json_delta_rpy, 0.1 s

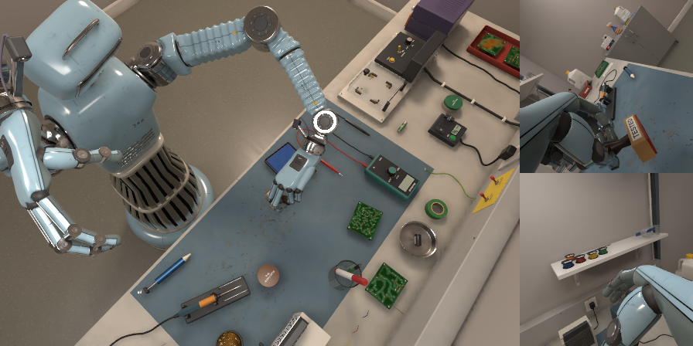R 460 -140 527, 48 57 -66, 73 -68 -5, 108, tips 16 23 126, 25 155 127, 7 155 127, -11 156 122, -28 156 103. L 587 165 106, 27 -9 -96, 5 100 -8, 17, tips 16 -72 127, 26 -103 127, 7 -107 128, -9 -65 58, -22 -63 51. Camera 732 -122 968, -27 32 -91, 76 65 0

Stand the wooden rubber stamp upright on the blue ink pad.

{"right": {"position": {"x": 0.1, "y": 0.3, "z": 0.0}}, "left": {"position": {"x": -7.4, "y": 8.3, "z": 3.9}, "rotation": {"roll": -0.3, "pitch": -4.1, "yaw": -0.3}, "grip": 0.02}}
